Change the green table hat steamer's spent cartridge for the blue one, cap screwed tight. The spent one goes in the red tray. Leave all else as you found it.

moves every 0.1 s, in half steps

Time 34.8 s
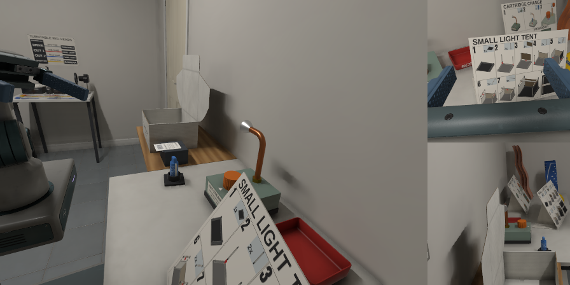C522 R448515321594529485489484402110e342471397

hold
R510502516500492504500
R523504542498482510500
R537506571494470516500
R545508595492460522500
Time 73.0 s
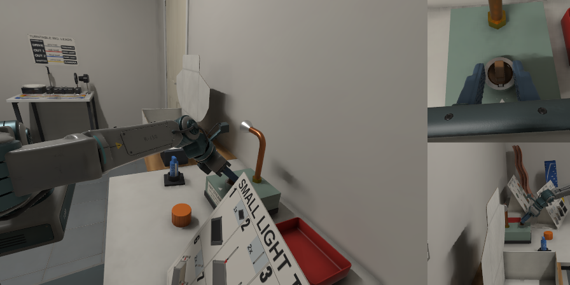C522 R525585388566569529541500409034e432537301

R512522504
R504508502
hold
hold
R500500500500500500466
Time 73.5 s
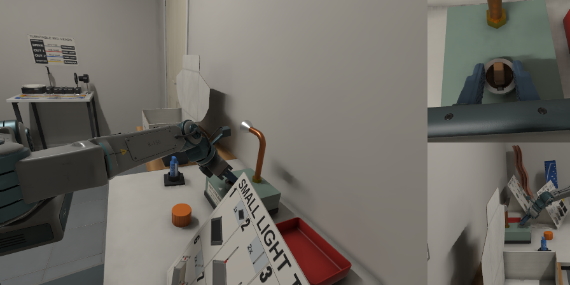C522 R526587389566569529541500409033e434540302

hold
hold
hold
R500496500
R500480500
R500462500
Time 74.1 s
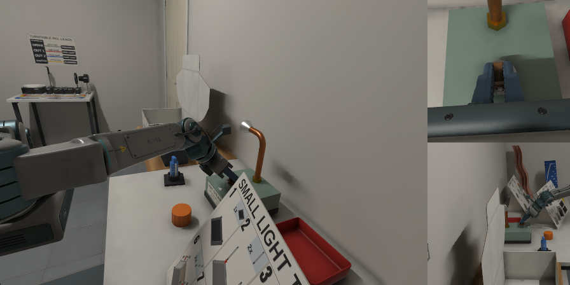C522 R526585389566569529541500409011e434539302

R500444500e494470504
R500430500e492464506
R500412500e490456508
R504400496500504500500e490450512
R522412476500518502500e496450520
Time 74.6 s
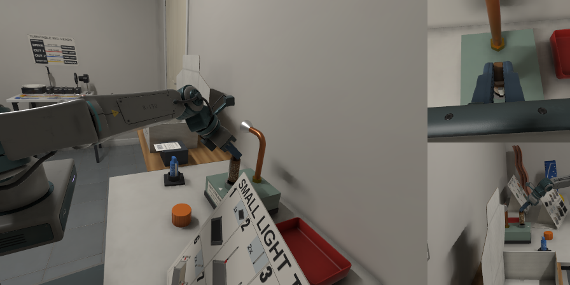C522 R527563388566569528539500408011e431528304

R543436457500530504500e504456528
R557468445500540504500e514468532
R561494439498546502500e520478532
R563508435498548500500e524486534
R561510433500548500500e526494534
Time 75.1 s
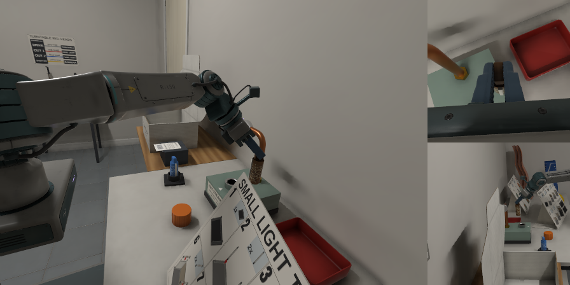C522 R542559372570572501501501400011e435520312

R561508433500548500500e529498538
R561508435500546498500e535502542
R561508437498546498500e537508547
R559510435498548498500e541514553
R559522437498548498500e545524557
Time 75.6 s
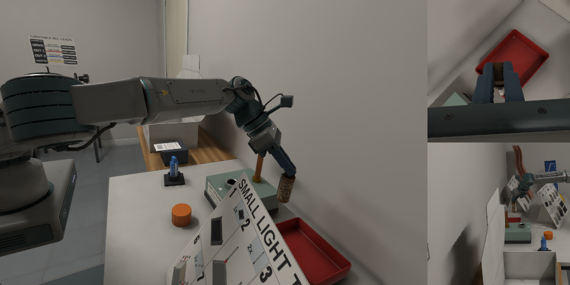C522 R557561355564572472460501408011e444522323

R557536441498544496500e547534557
R545560453498534496500e539542543
R528576468498524496500e530546524
R514574484
R504558496
